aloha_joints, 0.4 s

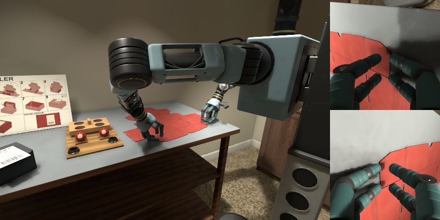R joints 93 62 -124 115 -71 33 127, 398 -133 27, 3 59 -81, 5 81 59, 11, tips 19 -13 131, 19 14 131, -19 14 131, -19 -14 131. L joints 95 68 -125 102 -52 47 95, 419 225 27, -3 -59 -81, 5 80 -59, 11, tips 19 14 131, 19 -13 131, -19 -13 131, -19 13 131. Torso joints 659. Base. Camera -147 684 385, 71 -64 -30, -66 -75 2
[1.661, 1.192, -2.190, 1.788, -0.908, 0.825, 1.658, 0.10, 0.019, 0.014, 0.131, 0.019, -0.013, 0.131, -0.019, -0.013, 0.131, -0.019, 0.013, 0.131, 1.620, 1.082, -2.165, 2.013, -1.233, 0.581, 2.209, 0.10, 0.019, -0.013, 0.131, 0.019, 0.014, 0.131, -0.019, 0.014, 0.131, -0.019, -0.014, 0.131, 0.659, 0.000, 0.000, 0.000]

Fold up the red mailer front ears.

[1.646, 1.162, -2.193, 1.801, -0.921, 0.783, 1.689, 0.10, 0.019, 0.014, 0.131, 0.019, -0.014, 0.131, -0.019, -0.014, 0.131, -0.019, 0.014, 0.131, 1.609, 1.034, -2.170, 2.004, -1.262, 0.548, 2.258, 0.10, 0.019, -0.014, 0.131, 0.019, 0.014, 0.131, -0.019, 0.014, 0.131, -0.019, -0.014, 0.131, 0.659, 0.000, 0.000, 0.000]
